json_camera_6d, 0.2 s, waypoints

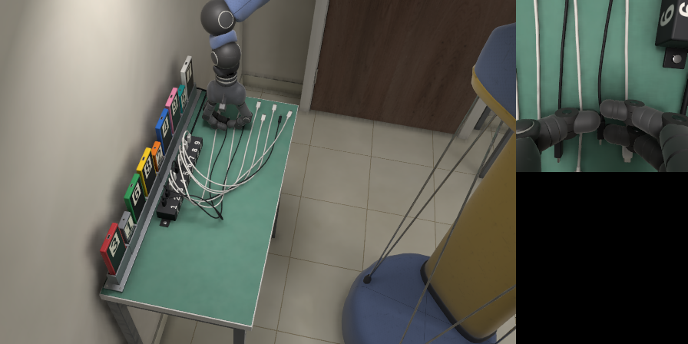R -94 -140 1472, -4 64 77, -98 -16 7, 1, tips 0 -14 158, 15 7 160, -15 13 159. Base. Camera 1889, 4 -61 -79
{"arm": {"position": [-0.094, -0.140, 1.472], "rotation": [-0.169, 0.755, -0.633, -0.985, -0.157, 0.075], "gripper": 0.001, "thumb": [0.000, -0.014, 0.158], "index": [0.015, 0.007, 0.160], "middle": [-0.015, 0.013, 0.159]}, "base": [0.000, 0.000, 0.000]}

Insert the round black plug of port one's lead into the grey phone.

{"arm": {"position": [-0.094, -0.141, 1.471], "rotation": [-0.172, 0.753, -0.635, -0.984, -0.156, 0.082], "gripper": 0.000, "thumb": [0.000, -0.008, 0.156], "index": [0.015, 0.004, 0.158], "middle": [-0.015, 0.009, 0.158]}, "base": [0.000, 0.000, 0.000]}
